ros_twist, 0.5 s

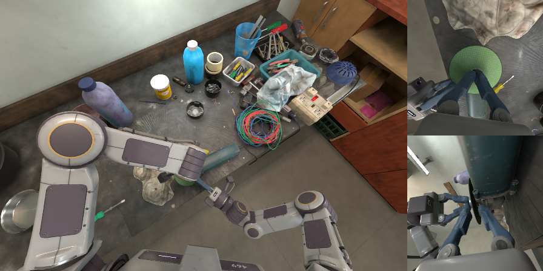R 269 32 69, 53 85 4, 2 3 -100, 13. L 294 77 96, -4 15 -99, 96 27 0, 0. Base. Camera 216 6 690, 36 4 -93, 11 -99 0

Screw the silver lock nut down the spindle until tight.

right_twist: {linear: {x: 0.000, y: 0.000, z: 0.000}, angular: {x: 0.00, y: 0.00, z: 0.00}}
right_gripper: {position: 0.013}
left_twist: {linear: {x: 0.003, y: 0.005, z: 0.000}, angular: {x: -0.01, y: -0.01, z: -0.01}}
left_gripper: {position: 0.000}
cmd_vel: {linear: {x: 0.000, y: 0.000}, angular: {z: 0.000}}
